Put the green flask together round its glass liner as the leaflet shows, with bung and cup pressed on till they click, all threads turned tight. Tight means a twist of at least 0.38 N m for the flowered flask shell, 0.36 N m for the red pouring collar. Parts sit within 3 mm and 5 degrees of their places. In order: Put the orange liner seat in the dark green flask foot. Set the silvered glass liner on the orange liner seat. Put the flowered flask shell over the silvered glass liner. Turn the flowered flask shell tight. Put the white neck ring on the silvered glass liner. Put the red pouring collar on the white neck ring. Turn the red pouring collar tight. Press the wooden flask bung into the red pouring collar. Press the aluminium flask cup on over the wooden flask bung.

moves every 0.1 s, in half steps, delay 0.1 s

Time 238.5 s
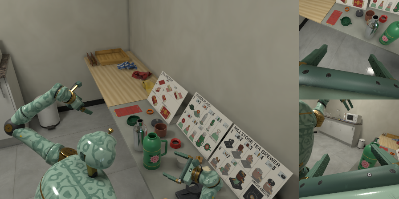C531 R527717465418507556550461578110e541760388 L412683538536573558563527427110e335684490

hold
R499500494503496496500
R500504488506492491500
R498506475511484482500
R493506460518472475500 L498498498
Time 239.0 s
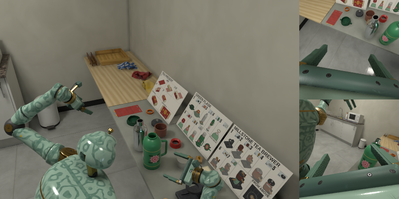C531 R526718463416510553544456578110e542759387 L412683538536573558563527427110e335684490

R485498447529462472500
R476490437537454476500
R461478431539446484500
R447466430541440495500
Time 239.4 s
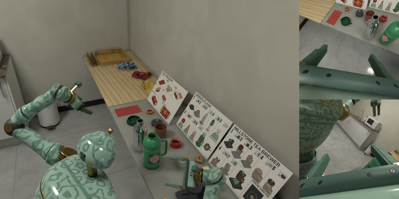C531 R521716449404517524505430571110e548750384 L412683538536573558563527427110e335684490

R439458429539438507500e494498535
R437452426536434516500e484510548
R446450424527432523500e476512555
R458446424516430527500
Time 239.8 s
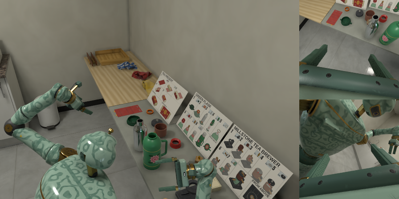C531 R509707435401508486486414549110e546750390 L412683538536573558563527427110e335684490

R479446430504430527500
R502446440494428525500
R527444460480430521500e465500565
R549440484469432515500e465494561
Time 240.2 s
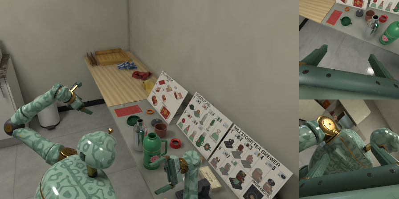C531 R507695421422490438480410540110e540752403 L412683538536573558563527427110e335684490

R563432513461442505500e489474543
R566426540452456496500e517450521
R555422556445480487500e539432496
R538420565443506476500e551416476
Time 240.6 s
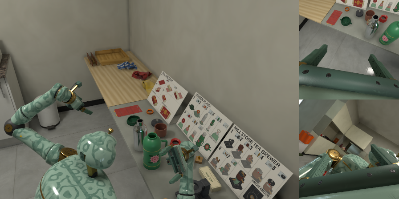C531 R521678428448462423463429560110e540742412 L412683538536573558563527427110e335684490

R518426564450530469500e553410462
R499440555459546465500
R487454551468558462500
R483468550476562461500
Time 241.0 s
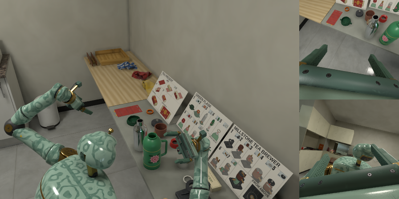C531 R523666439423458452470458585110e549727406 L412683538536573558563527427110e335684490

R485478552482564462500
R491486555486566461500
R499490555490568462500e517442438
R506494558494570464500e515446438
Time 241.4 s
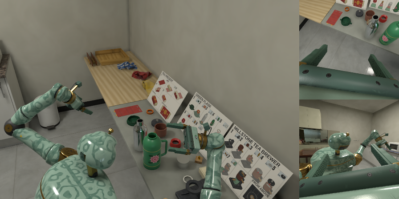C531 R521662451402480499504472596110e554714396 L412683538536573558563527427110e335684490

R513492555499566467500
R520492552503562468500
R522490540506552475500
R518488527507538483500
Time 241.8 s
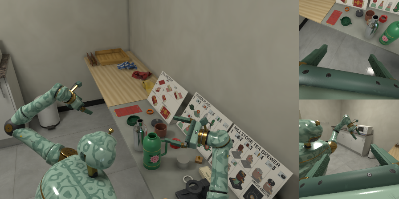C531 R525660463412504547543464583110e556702382 L412683538536573558563527427110e335684490

R511492516504522490500
R503496507501510496500
hold
hold
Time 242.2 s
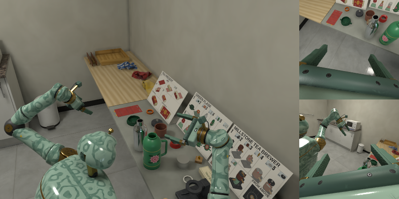C531 R526659465418507556550461578110e556701380 L412683538536573558563527427110e335684490

R500500500
R500500500 B501501500
B503505500
B506511499
B509516499
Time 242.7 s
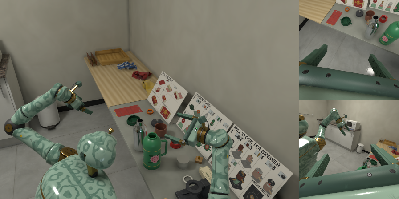C531 R527659466418507556550461577110e556701381 L412682538536573558563527427110e335684491

B511521499
B514526498
B517530498
B519534498
